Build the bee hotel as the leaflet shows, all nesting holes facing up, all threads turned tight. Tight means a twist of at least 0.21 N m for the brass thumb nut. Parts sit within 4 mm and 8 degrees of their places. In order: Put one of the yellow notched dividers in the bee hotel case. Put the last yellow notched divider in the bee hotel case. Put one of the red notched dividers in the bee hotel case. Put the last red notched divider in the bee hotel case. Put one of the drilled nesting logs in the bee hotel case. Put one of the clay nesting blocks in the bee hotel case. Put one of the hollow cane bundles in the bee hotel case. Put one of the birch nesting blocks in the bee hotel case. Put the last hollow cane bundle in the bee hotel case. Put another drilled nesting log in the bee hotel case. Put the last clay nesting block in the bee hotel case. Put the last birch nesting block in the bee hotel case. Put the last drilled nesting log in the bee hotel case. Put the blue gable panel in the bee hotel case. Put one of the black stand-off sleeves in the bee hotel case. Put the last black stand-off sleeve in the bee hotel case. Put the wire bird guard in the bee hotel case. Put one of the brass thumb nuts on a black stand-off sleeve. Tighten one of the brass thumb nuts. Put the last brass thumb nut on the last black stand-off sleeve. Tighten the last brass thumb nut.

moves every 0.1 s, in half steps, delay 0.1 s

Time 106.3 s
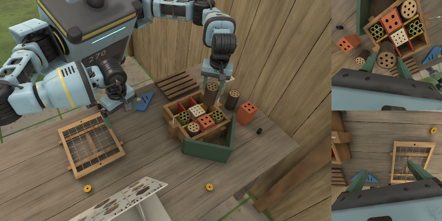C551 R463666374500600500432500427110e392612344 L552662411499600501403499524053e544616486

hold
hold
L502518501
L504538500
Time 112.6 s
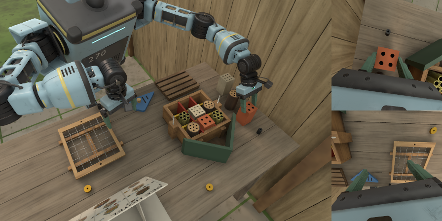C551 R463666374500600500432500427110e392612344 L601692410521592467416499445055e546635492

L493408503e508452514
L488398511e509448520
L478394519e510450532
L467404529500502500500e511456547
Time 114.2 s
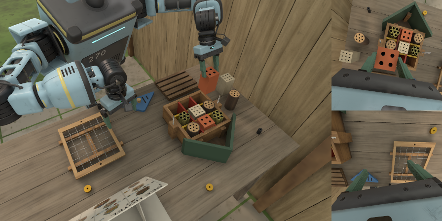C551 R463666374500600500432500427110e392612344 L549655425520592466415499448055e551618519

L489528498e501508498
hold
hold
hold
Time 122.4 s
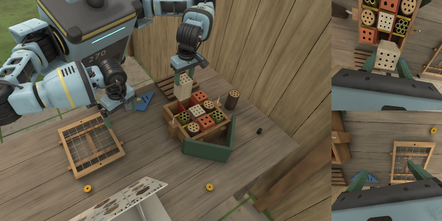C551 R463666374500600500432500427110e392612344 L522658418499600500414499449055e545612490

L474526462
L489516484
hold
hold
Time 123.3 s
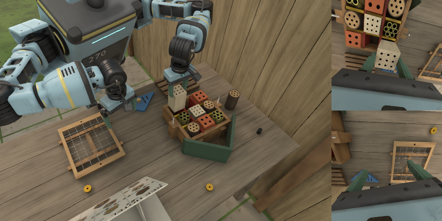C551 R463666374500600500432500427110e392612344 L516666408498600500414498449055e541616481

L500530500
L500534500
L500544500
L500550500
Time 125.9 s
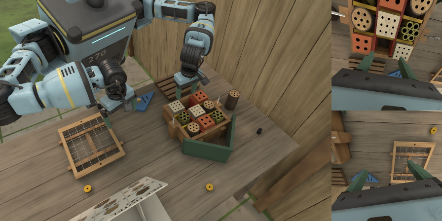C551 R463666374500600500432500427110e392612344 L528677418498600500414498450068e547622493

L586504547
L591504536500502500503
L596508528
L598510521e503502514
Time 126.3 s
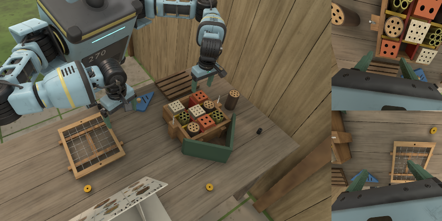C551 R463666374500600500432500427110e392612344 L545677428498600499413498451075e550623506

L599510512503502499500e499498497
L600508506501502498504
L598508503
L591512498500502500500
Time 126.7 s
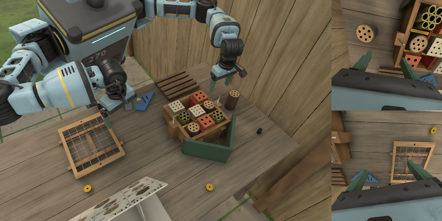C551 R463665374500600500432500427110e392612344 L569680432498600500412498452079e550624506

L576508496
L554506496
L527504495
L508502498
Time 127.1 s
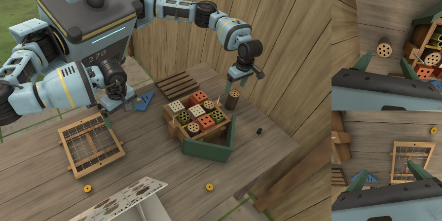C551 R463666374500600500432500427110e392612344 L586682432497600500412497453079e549625499

hold
hold
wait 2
L499500497
hold
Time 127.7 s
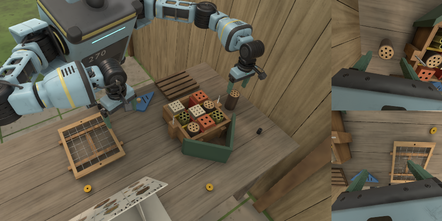C551 R463666374500600500432500427110e392612344 L587682432498600500412498453079e549625498

hold
hold
L503522499501500498500
L504544500
L502552501
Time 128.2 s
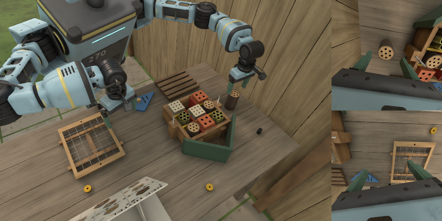C551 R463666374500600500432500427110e392612344 L587684432498600500412499453079e548626497

L502544501498500499500
L500524500e501506503
L500508500e500496500
hold
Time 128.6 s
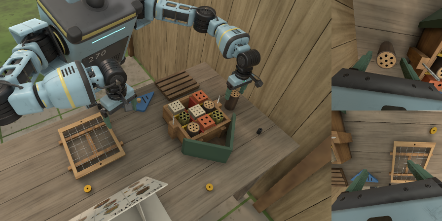C551 R463666374500600500432500427110e392612344 L587693432499600500412499453079e548630497

L500500500500500500466
hold
hold
hold
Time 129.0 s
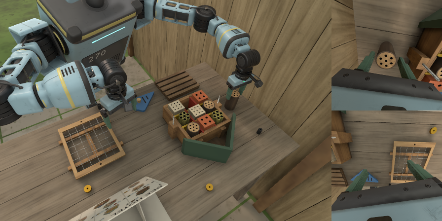C551 R463666374500600500432500427110e392612344 L587693432499600500412499453058e548630497

hold
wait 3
L497470501500504500500
L492440502500510500500
L475420506500518500500
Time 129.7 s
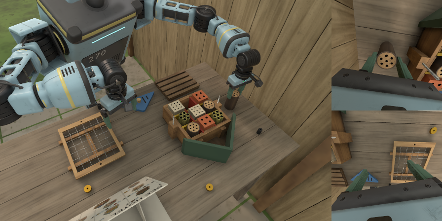C551 R463666374500600500432500427110e392612344 L587691432499600500411499454053e549629498

L454414509500524500500
L437418514500528500500
L422430515501528503500e504464543
L413442514501526503500e503470533
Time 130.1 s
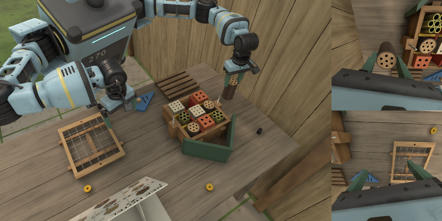C551 R463666374500600500432500427110e392612344 L580675433499600499406499467053e550621505

L408448508501526503500e500474526
L403454496501528503500
L402464479502528501500
L405476459500528500500
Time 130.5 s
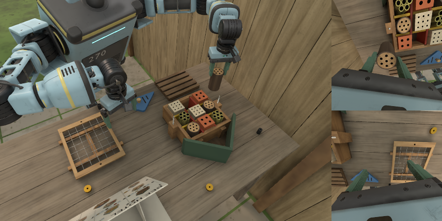C551 R463665374500600500432500427110e392612344 L559661435498600500401498490053e550615511

L410486443499528502500
L417500436501528503500e486494432
L425510436502526501500e483496430
L442520449500522500500e485500448
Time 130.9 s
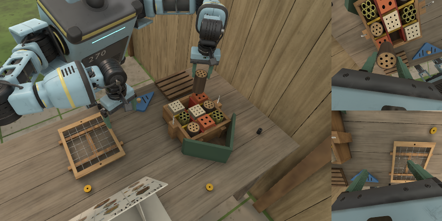C551 R463666374500600500432500427110e392612344 L541657426498600500400498509053e548614499

L464526468499518502500
L485518486499510502500
L496508495500504500500
L500500500
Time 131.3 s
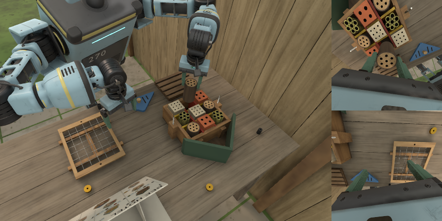C551 R463666374500600500432500427110e392612344 L530662416497600501403497524053e546615491

hold
L500502500
L500518500
L502536501
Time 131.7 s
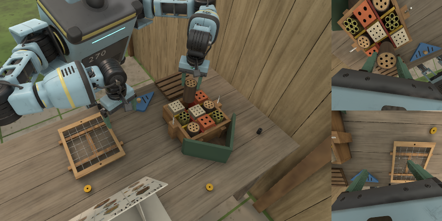C551 R463666374500600500432500427110e392612344 L530663416497600501403497525053e546615491

L502538501
L500530500498502499500
L500532500
L500536500500500500500
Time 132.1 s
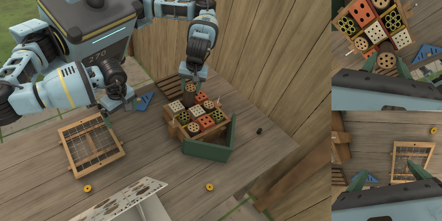C551 R463666374500600500432500427110e392612344 L530670416498600500403498525053e546619491

L500542500
L500550500
L500554500
L500552500e500518500
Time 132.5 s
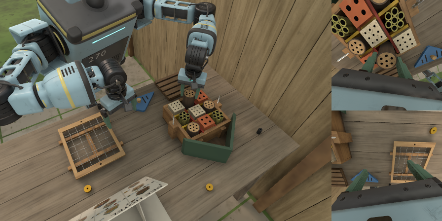C551 R463666374500600500432500427110e392612344 L530680416498600500403498525053e547624491

L500542500
L500528500
L500516500
hold
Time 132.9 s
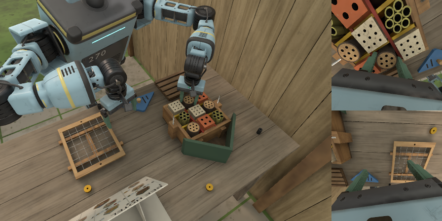C551 R463666374500600500432500427110e392612344 L530689416498600500403498525053e547628491

L500500500
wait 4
L499500502
hold
hold
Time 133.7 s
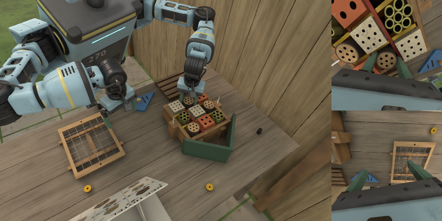C551 R463666374500600500432500427110e392612344 L530690416498600500403498525053e547628491

hold
L500500500500500500510
L500500500500500500506
hold
hold
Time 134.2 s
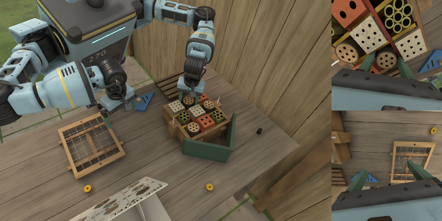C551 R463666374500600500432500427110e392612344 L530690416498600500403498525059e547628491

hold
hold
L500474500
L498450503500502500500
L481446519500512500500
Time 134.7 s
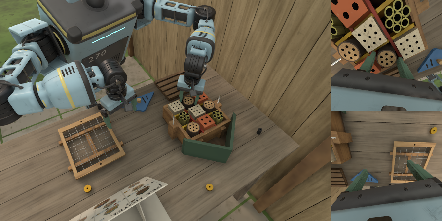C551 R463666374500600500432500427110e392612344 L530686416498600500403498525059e547627491

L459458538500524500497
L440474554500532500500e509482531
L426488565500534500500e507486530
L417504561500534500500
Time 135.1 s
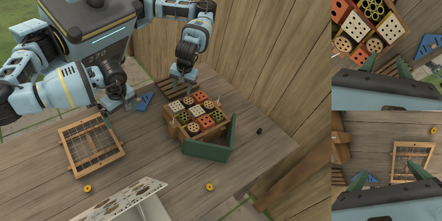C551 R463666374500600500432500427110e392612344 L520678425498600500410499543056e548623496

L412518549500534500500
L406530533502536501500
L405536520502536501496
L404542510500534500500e482518442
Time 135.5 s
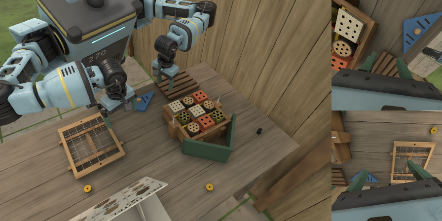C551 R463666374500600500432500427110e392612344 L500682435499600500424499566052e548624497

L405546501500532500500
L408548496500532500500
L413546492499532502500
L429540493499526502500
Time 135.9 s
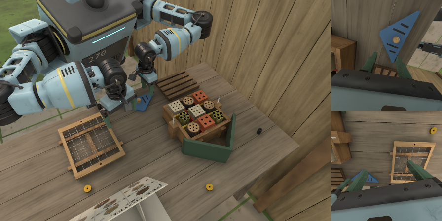C551 R463666374500600500432500427110e392612344 L482691436499600500441500580052e543629482

L448528493500518500497
L474514496500508500497
L492504497
hold
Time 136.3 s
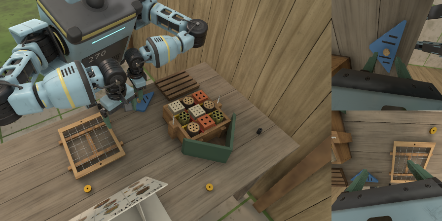C551 R463666374500600500432500427110e392612344 L470697434499600500453500588049e537634472

hold
hold
hold
L500522500
L501542498503500499500
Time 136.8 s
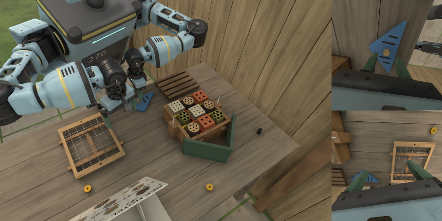C551 R463666374500600500432500427110e392612344 L470698434499600500452500588049e537634472

L501548498
L501540498
L500524500
hold
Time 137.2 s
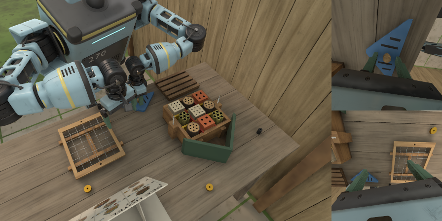C551 R463666374500600500432500427110e392612344 L470707434499600501453499588049e536640472

hold
L500500500500500500465
hold
hold
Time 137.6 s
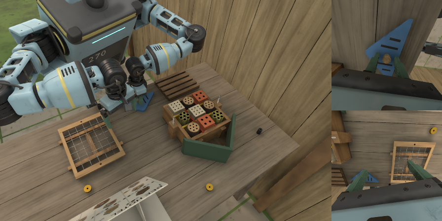C551 R463666374500600500432500427110e392612344 L470708434499600501453499588034e536641472

hold
hold
hold
L500500500500500500491
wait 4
L507470500500498500500e507474504
L518440502500494500500
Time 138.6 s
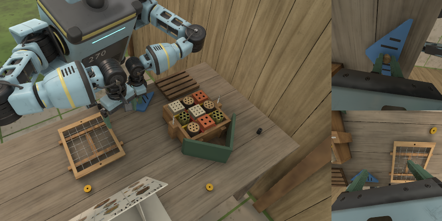C551 R463666374500600500432500427110e392612344 L470707434499600501452498588021e536641472

L544428502500490500500
L569430503500488500500
L586432502500486500500
L593440502501486498500
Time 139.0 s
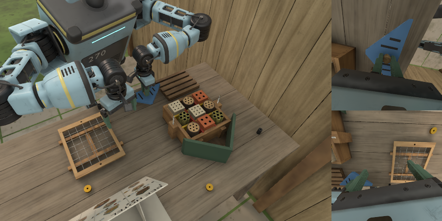C551 R463666374500600500432500427110e392612344 L482692434499600500446499584021e541631480

L594442500499486497500
L593442502498486499500
L593442502500488500500
L593444502501488498500e512468555
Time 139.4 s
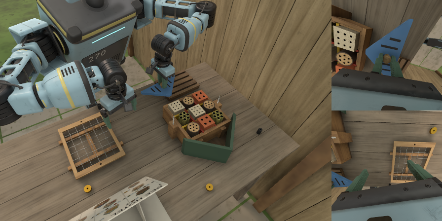C551 R463666374500600500432500427110e392612344 L503679435499600500437500578021e548623495

L594444500501486498500e508468548
L592446501500486500500
L574454502498490499500
L554468501499492497500
